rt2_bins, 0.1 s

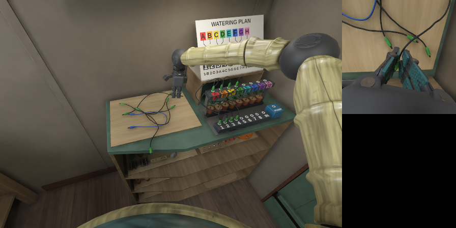R 859 129 964, 4 7 -100, 98 20 5, 10. Base. Camera 130 16 1519, 70 14 -70, 20 -98 0

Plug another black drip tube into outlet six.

0 121 133 146 137 125 120 255 128 128 128
